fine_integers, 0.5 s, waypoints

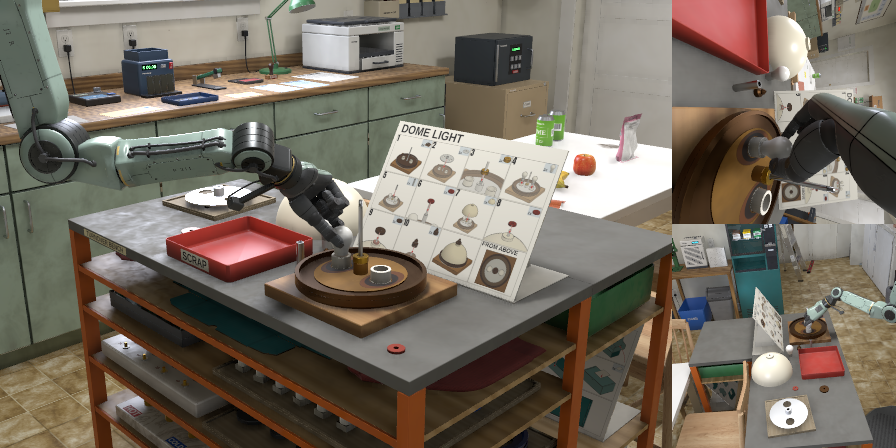R 628 -106 111, 55 -29 -78, 47 88 0, 22, tips 20 27 149, 20 84 150, 8 54 76, -13 51 67. Base. Camera 147 -1456 606, 32 90 -31, 94 -33 -1
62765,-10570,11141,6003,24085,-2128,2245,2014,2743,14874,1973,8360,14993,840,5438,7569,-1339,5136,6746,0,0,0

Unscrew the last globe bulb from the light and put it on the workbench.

62745,-10786,11130,681,24757,-206,866,1998,2648,14871,1973,8371,15092,843,5360,7632,-1334,5056,6794,3,0,3
